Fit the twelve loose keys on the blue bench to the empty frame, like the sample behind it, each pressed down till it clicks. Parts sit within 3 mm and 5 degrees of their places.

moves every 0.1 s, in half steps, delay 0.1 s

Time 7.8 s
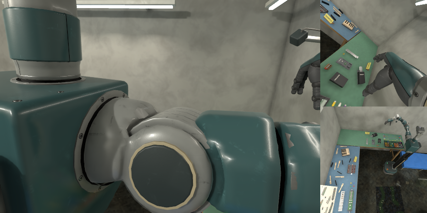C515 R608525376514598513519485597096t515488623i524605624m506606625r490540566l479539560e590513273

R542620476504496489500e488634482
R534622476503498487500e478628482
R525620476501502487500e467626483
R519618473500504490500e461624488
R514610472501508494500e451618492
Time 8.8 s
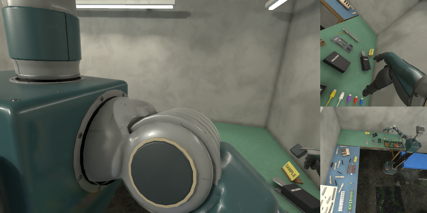C515 R621580363524596513528481594096t515488623i524605624m506606625r490540566l479539560e572574268

R489586468495528515500e437570520
R483580471495528515500e439562522
R480574476496526517500e444552523
R477566478496522517500e450544523
R478558482495520515500e456536522
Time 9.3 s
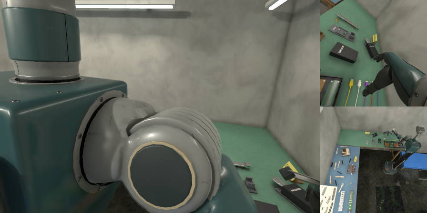C515 R618604354510599505554491584096t515488623i524605624m506606625r490540566l479539560e556592273

R477548487494516511500e462530521
R479538490496514509500e467522518
R482530492498510509500e474516512
R486520493497506507500e483510508
R491510496
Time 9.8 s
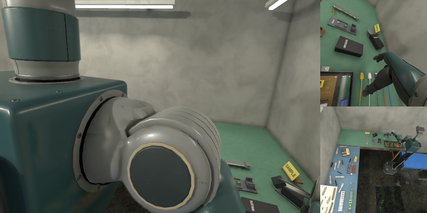C515 R613615351501600501564499576096t515488623i524605624m506606625r490540566l479539560e546599277

hold
hold
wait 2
R498498498500502500500
R496496499
hold
